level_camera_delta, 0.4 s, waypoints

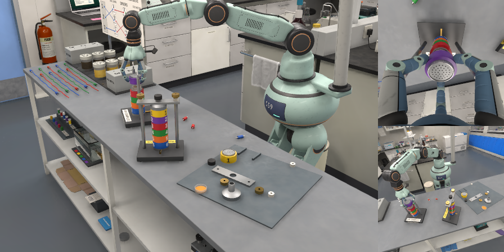R -243 583 1689, -1 100 0, -23 0 -97, 55, tips 0 -35 146, 30 18 146, -32 18 146. Base. Camera 783, -1 44 90, 100 2 0

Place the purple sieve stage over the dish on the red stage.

R500516500500501500485t500511497i487492495m514492495 B500500500
